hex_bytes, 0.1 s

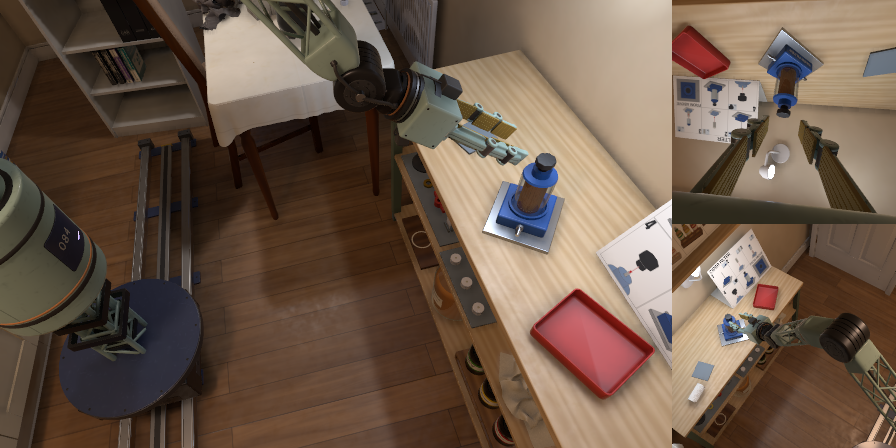R 268 624 625, 83 56 5, -6 0 100, 60. Camera 887, -9 81 58, 99 11 0

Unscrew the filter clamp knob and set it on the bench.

82C7F1845800800800A87
